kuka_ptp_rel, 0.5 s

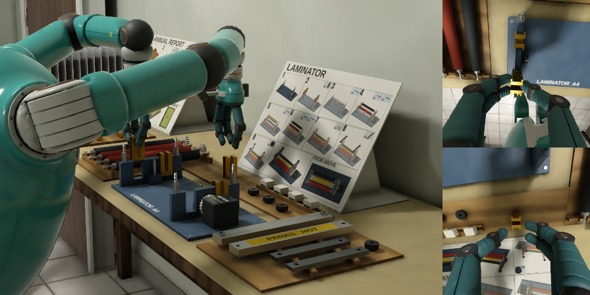R joints 129 15 -80 42 99 -93 -31, 594 93 900, 2 -1 -100, 7 100 0, 28, tips 0 -23 145, 12 22 147, -12 22 146. L joints 120 72 -69 130 -72 92 -4, 377 149 919, -2 3 -100, 1 -100 -3, 13, tips 0 15 145, 12 -15 146, -12 -15 146. Torso joints 363. Base. Camera -274 -1378 1308, 48 84 -24, 87 -50 0

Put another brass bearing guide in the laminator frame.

L: PTP_REL {A1 -1.00, A2 -0.08, A3 -0.40, A4 0.81, A5 -1.21, A6 -0.74, A7 0.49}
L: GRIP(0.0)
